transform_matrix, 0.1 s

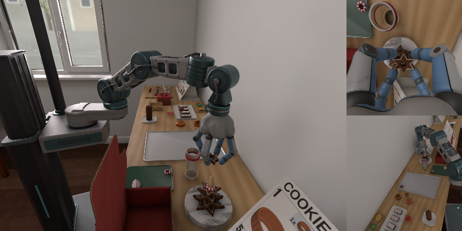R 491 -482 172, 0 1 -100, 52 -85 -1, 47, tips 0 -33 157, 32 0 157, 0 33 157, -33 0 157. Base. Camera 190 -887 540, 33 85 -42, 94 -35 2
matrix: 0.852 0.524 -0.001 0.491 0.524 -0.852 0.007 -0.482 0.002 -0.006 -1.000 0.172; gripper: 0.047; thumb: 0.000 -0.033 0.157; index: 0.032 0.000 0.157; middle: 0.000 0.033 0.157; ring: -0.033 0.000 0.157
base: 0.000 0.000 0.000

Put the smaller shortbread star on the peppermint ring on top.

matrix: 0.869 0.494 -0.003 0.469 0.494 -0.869 -0.002 -0.521 -0.003 0.000 -1.000 0.170; gripper: 0.032; thumb: 0.000 -0.031 0.156; index: 0.028 0.000 0.156; middle: 0.000 0.028 0.156; ring: -0.029 0.000 0.156
